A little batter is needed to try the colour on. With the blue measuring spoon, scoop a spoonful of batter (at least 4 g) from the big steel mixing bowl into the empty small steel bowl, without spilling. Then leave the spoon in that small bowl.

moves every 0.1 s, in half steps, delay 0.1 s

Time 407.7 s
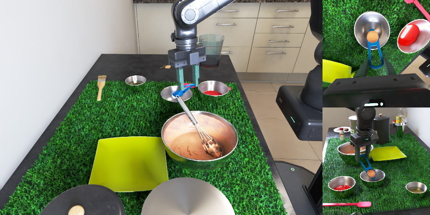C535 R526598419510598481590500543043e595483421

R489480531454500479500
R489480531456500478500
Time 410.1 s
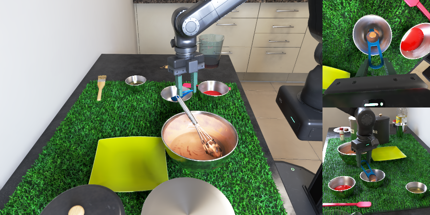C535 R525605420504599491590500543043e592485420

R503516497512500507500
R503514497512500505500
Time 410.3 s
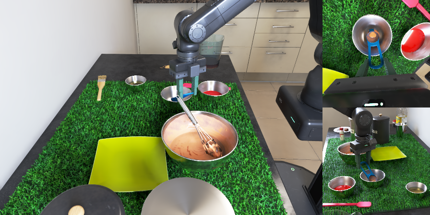C535 R526607419502600496590500543043e592485418

R503508497507500504500
hold
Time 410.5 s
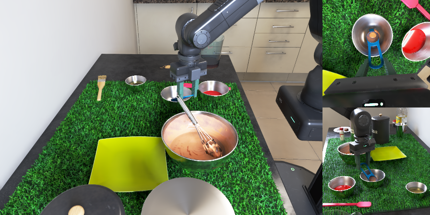C535 R526609419500600500590500543043e592485417

hold
hold
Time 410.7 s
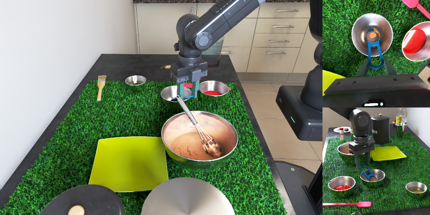C535 R526609419500600501590500543043e592485416

hold
R502498501500500500521
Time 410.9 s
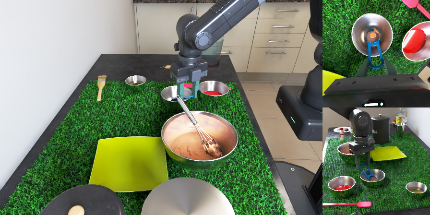C535 R526609419500600500590500543043e592485416

hold
hold
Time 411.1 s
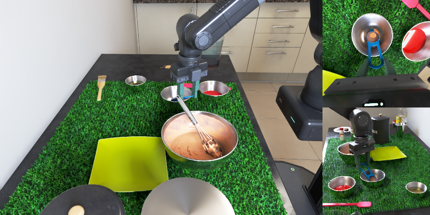C535 R526609419500600500590500543043e592485416

hold
hold
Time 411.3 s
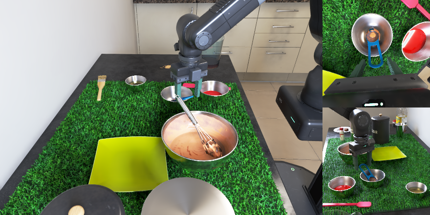C535 R526609419500600500590500543064e592485416

hold
R502490501
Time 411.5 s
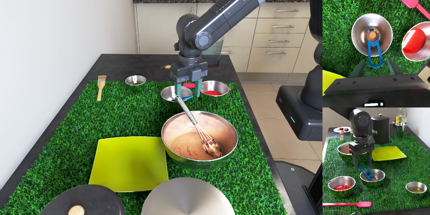C535 R526609419500600500590500543064e592485416

R502470499
R502446499
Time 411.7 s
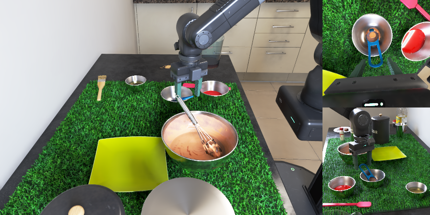C535 R526608419500600501590500543064e593485416

R503426497
R506418494
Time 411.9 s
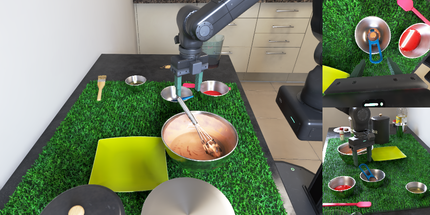C535 R526601419500600501590500543064e596483417

R506414492
R506426492
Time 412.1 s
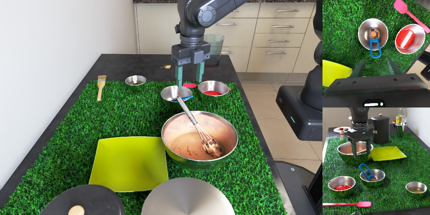C535 R526592418500600500590500543064e601480418

R505446494
R503468497
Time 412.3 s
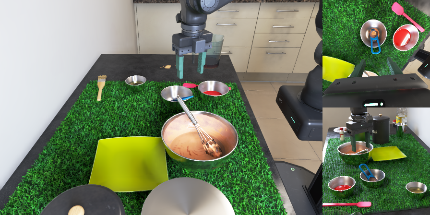C535 R527584417500600501590500543064e605478418

R502486499
hold
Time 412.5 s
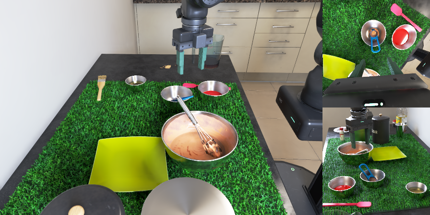C535 R527581417500600501590500543064e607477419

hold
hold
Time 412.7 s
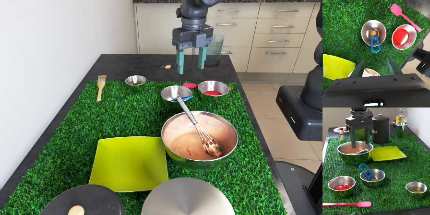C535 R527582417500600501590500543064e607477419

hold
hold
